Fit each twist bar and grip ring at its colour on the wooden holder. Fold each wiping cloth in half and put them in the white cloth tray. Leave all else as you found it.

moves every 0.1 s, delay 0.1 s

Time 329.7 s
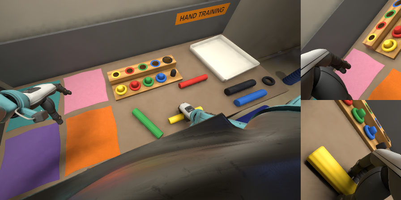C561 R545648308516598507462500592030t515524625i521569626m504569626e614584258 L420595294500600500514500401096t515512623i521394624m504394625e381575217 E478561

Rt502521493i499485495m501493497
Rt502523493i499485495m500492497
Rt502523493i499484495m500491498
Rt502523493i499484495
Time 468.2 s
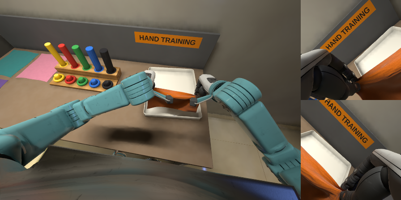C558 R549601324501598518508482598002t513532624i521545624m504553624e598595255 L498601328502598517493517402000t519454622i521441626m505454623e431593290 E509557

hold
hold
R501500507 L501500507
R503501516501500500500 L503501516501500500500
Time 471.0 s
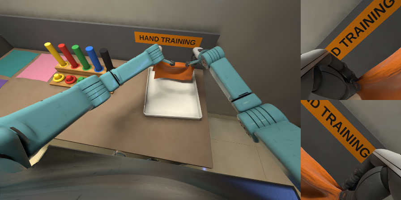C558 R559615389502595531505469595002t513532624i521545624m504553624e581581282 L507614392501595531495531405000t519454623i521441626m505454623e451577304 E509557

hold
hold
hold
hold
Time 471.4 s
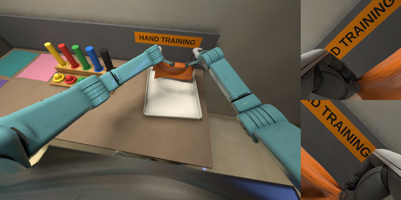C558 R559615389502595531505469595002t513532624i521545624m504553624e580582282 L507615392501595531495531405000t519454623i521441626m505454623e451577304 E509557

hold
hold
hold
hold
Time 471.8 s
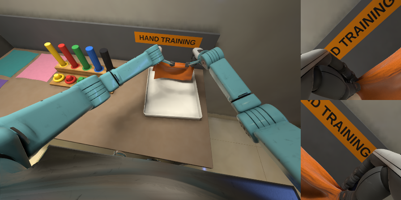C558 R559615389502595531505469595002t513532624i521545624m504553624e581582282 L507615392501595531495531405000t519454623i521441626m505454623e451577304 E509557

hold
hold
R500502499 L500502499
R500505497 L499505497
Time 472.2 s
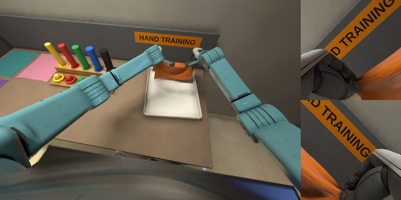C558 R559615389502595531505469595002t513532624i521545624m504553624e581582282 L507615392501595531495531405000t519454623i521441626m505454623e451577304 E509557

R500508495 L499509495
R500510493 L499510494
R500510491 L499509492
R499508490 L499508490
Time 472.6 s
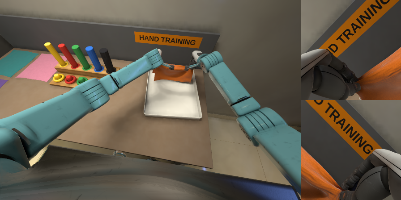C558 R559618386502595531505469595002t513532624i521545624m504553624e581584280 L507618389501595531495531405000t519454623i521441626m505454623e450579302 E509557

R499507489501500500500 L499507489501500500500
R499505488 L499505488
R499504487501500500500 L498504487501500499500
R500503488501500500500 L499503487
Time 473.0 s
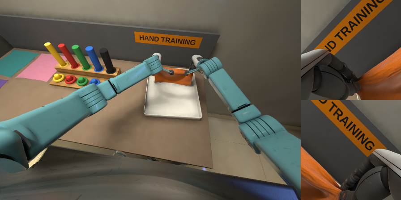C558 R558621382502595532505468595002t513532624i521545624m504553624e583587276 L507621385502595532495532405000t519454623i521441626m505454623e448583300 E509557

R499503488501500500500 L499503487501500500500
R500503487501500500500 L499503488
R500503487 L499503488501500500500
R499503487501500500500e508505489 L499503487501500500500
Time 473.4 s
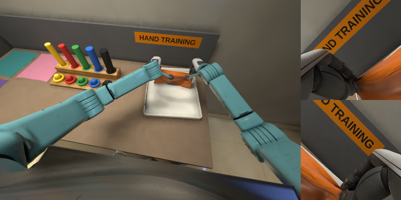C558 R558622376502594534505466594002t513532624i521545624m504553624e585591271 L507622379502594533495533406000t519454623i521441626m505454623e444586297 E509557

R499503487 L498503487501500500500
R499502488501500500500 L499502487501500500500
R499502488 L499502487501500500500
R499502487 L499502488
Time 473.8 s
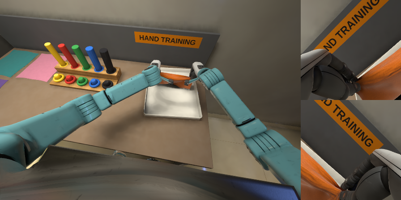C558 R558623371502594535505465593002t513532624i521545624m504553624e588593267 L506623374502594535495535406000t519454623i521441626m505454623e442589295 E509557

R499502487501500500500 L499502487501500500500
R499502487 L499501487e493503496
R499502487 L499502487
R500502487501500499500 L499502488501500500500
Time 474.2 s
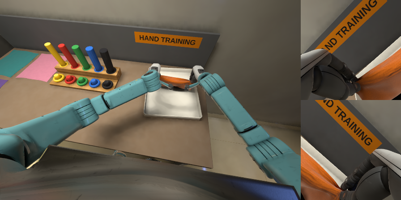C558 R557624365501593536505464593002t513532624i521545624m504553624e590596262 L506624368503593536495536407000t519454623i521441626m505454623e439592292 E509557

R500502488 L499502489
R499501490 L499502490
R499501493 L499502492
R500501495 L499501495
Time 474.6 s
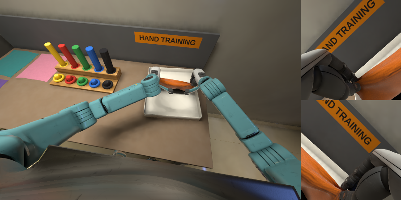C558 R557624361502593537505463593002t513532624i521545624m504553624e591598257 L506625364503593537495537407000t519454623i521441626m505454623e437594290 E509557

hold
L500500499
R500500500501499500500
hold
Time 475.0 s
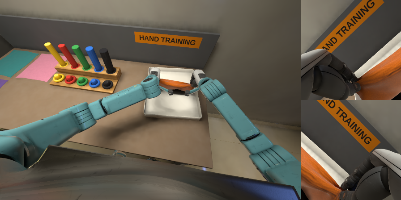C558 R557625360502593537505463593002t513532624i521545624m504553624e591598256 L506625363503593537495537407000t519454623i521441626m505454623e437594289 E509557

R500500500500500500500
R500500500
hold
hold
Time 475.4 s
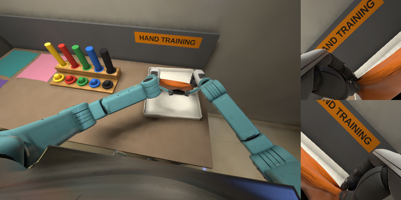C558 R557625360502593537505463593002t513532624i521545624m504553624e592598256 L506625362503593537495537407000t519454623i521441626m505454623e437594289 E509557

hold
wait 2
R500502497 L500501497501500500500
R500503494501500500500 L499503494
R499505490502500500500 L499505490502500500500
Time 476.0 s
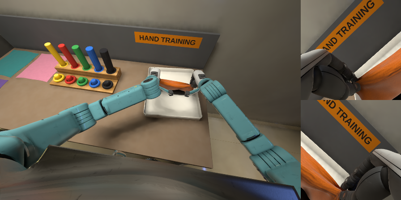C558 R557625359502593537505463593002t513532624i521545624m504553624e592598256 L506625362503593537495538407000t519454623i521441626m505454623e437595289 E509557

R499506488 L499506489
R499507488502500500500 L499507488502499500500
R499507488 L499507488
R499507487502500500500 L499507488502500501500
